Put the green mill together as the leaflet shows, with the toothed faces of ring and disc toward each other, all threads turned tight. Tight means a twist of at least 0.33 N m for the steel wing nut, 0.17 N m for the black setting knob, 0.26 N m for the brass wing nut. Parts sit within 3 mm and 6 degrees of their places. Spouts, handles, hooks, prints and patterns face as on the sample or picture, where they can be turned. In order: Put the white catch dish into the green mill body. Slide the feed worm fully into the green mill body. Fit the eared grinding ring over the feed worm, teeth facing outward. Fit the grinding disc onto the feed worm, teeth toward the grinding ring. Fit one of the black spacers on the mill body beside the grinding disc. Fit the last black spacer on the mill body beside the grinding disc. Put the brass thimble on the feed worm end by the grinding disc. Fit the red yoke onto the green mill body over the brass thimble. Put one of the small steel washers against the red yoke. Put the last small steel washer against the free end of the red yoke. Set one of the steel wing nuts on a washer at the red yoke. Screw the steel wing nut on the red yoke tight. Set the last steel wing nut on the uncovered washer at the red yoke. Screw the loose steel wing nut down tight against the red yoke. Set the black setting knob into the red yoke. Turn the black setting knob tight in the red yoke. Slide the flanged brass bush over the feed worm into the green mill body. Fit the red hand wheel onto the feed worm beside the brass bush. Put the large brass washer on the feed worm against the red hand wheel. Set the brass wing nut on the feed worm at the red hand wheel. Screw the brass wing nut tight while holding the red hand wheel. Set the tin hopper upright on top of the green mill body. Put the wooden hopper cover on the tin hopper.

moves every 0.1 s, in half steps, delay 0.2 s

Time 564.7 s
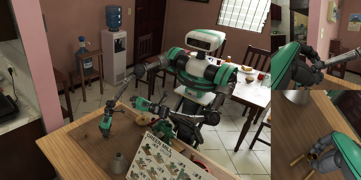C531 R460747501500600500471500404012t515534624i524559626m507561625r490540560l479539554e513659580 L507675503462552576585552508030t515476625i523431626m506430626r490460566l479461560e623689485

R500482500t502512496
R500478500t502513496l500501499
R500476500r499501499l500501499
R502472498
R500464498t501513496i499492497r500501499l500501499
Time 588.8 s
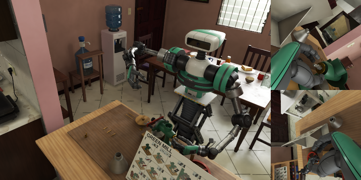C531 R515639502578523441441559445033t515523625i524571625m506571625r490540566l479539559e510629627 L573720468439498579579499561039t515481625i524426626m506426625r490460566l478461560e684702497

Lt500491500i500510500m500508500
Lt500488500i500512500m500511500
Lt501497499i500502499m500501500
Lt501492498i499504499m500503499r500500498l501499498
Lt500497500i500502500m500504500r500500501l501500500
Lt500497500i500503500m500503500r499500500
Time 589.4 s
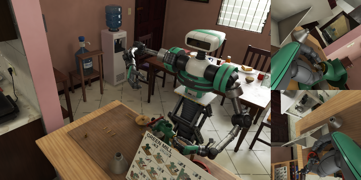C531 R515639502578523441441559445033t515523625i524571625m506571625r490540566l479539559e510629627 L573720468439498579579499561022t515471624i524435625m506433625r490460566l478461560e684703497

Lt500494499i499505499m500504499r500500498l500500499
Lt500502500i500501500m500499500r500500501l500499500
Lt500497500i500502500m500502500r501500500
Lt500502501i501498501m500500501r500500501l500500501
Lt500498500i500501500m500501500
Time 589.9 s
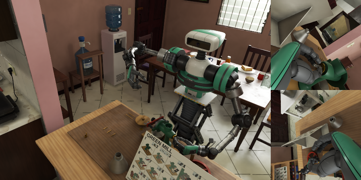C531 R515639502578523441441559445033t515523625i524571625m506571625r490540566l479539559e510629627 L573720468439498579579499561012t515466624i524440625m506438625r490460566l479460559e684703497

Lt500502500i500499500
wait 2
L498500504
L494500508
L492500510
L492500510
L496500508t500498500i500501500m500501500
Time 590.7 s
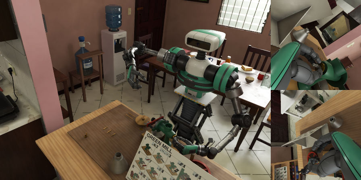C531 R515639502578523441441559445033t515523625i524571625m506571625r490540566l479539559e510629627 L572720469439498579579499561014t515468624i524439625m506439625r490460566l479461559e684703497

Lt501493498i499504499m500503499r500500498l500500498
Lt501488496i499506498m500505498r500500497l501500497
Lt501490497
Lt501492498i499505499m500502500r500500498
Lt500496499i499502499m500498501
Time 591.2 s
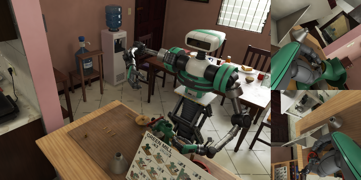C531 R515639502578523441441559445033t515523625i524571625m506571625r490540566l479539559e510629627 L572721470439498579579499561009t515465623i524439625m506442623r490460563l479461557e684703498

Lt500503500i500498499m500494501r500500502l500500502
Lt500508501i500494500m500491502r500499503
Lt500509501i500494500m500491501r500500502
Lm500492502r500500502l500500502
Lt500503500m500494501
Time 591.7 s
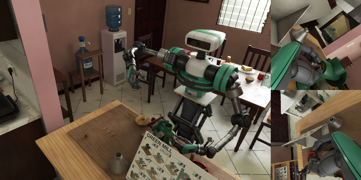C531 R515639502578523441441559445033t515523625i524571625m506571625r490540566l479539559e510629627 L572721470439498579579499561021t515471624i523434625m506436624r490460565l479461558e684703498

Lm500499500l500500501
Lm500502500
hold
hold
L511500483
L524500467
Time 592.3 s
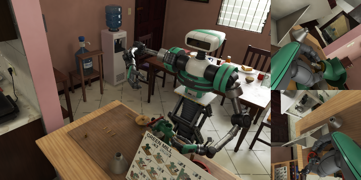C531 R515639502578523441441559445033t515523625i524571625m506571625r490540566l479539559e510629627 L572721470439498579579499561026t515474624i523433625m506433626r490460566l479461560e684703498

L534498452e507486480
L538498448
L538500448492504500500
L534500452484510501500t500503500i500496500m500496499
L524504461476514499500t500509500i500491500m500491499
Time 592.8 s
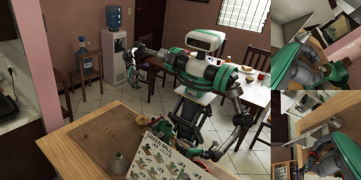C531 R515639502578523441441559445033t515523625i524571625m506571625r490540566l479539559e510629627 L579721460439498579579499561026t515474624i523433625m506433626r490460566l479461560e684700493

L517504469470516499500t500513500i500487500m500487500
L513506477468518499500
L511506481468520498500
L509506482466520498500
L509504482466518500500
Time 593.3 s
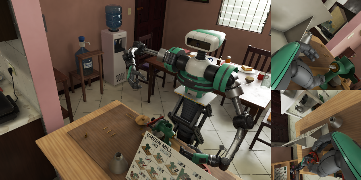C531 R515639502578523441441559445033t515523625i524571625m506571625r490540566l479539559e510629627 L585723451452521585588513546052t515487624i523419625m506420625r490460566l479461560e678696484

L509504482468518499500
L511506481468518499500
L511506481466520500500
L509506484466520498500
L509504484466518498500
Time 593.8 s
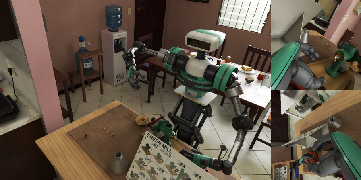C531 R515639502578523441441559445033t515523625i524571625m506571625r490540566l479539559e510629627 L588725447465544583593523528053t515487624i523419625m506419625r490460566l479461560e673692478

L509504484468518499500
L511506483468518499500
L509506484466518500500
L511506483466520500500
L509506486468520499500
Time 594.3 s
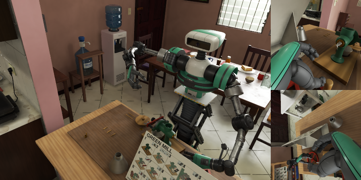C531 R515639502578523441441559445033t515523625i524571625m506571625r490540566l479539559e510629627 L592728442479567571596526504053t515487624i523419625m506419625r490460566l479461560e670688473

L511506485468518498500
L511506485466518498500
L511506485466518500500e510482490
L511506485468518499500
L511506485468518499500
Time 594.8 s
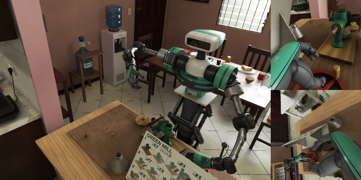C531 R515639502578523441441559445033t515523625i524571625m506571625r490540566l479539559e510629627 L595731437491587548595522478053t515487624i523419625m506419625r490460566l479461560e670684471

L511508485468518499500
L509508488468520499500
L511510487466520500500
L511510485466518500500
L513510487468518499500
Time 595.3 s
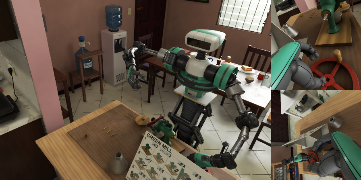C531 R515639502578523441441559445033t515523625i524571625m506571625r490540566l479539559e510629627 L598733432498597525590513459053t515487624i523419625m506419625r490460566l479461560e673681470

L512506489474514499500
L508506492480512499500
L504502494488506501500
L502500498
hold
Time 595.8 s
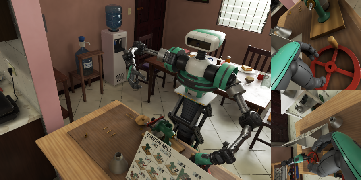C531 R515639502578523441441559445033t515523625i524571625m506571625r490540566l479539559e510629627 L601735428500600501584500445053t515487624i523419625m506419625r490460566l479461560e677680470

L500500500500500500500
L500502502
L502516508
L505532516
L505550522
L505560524
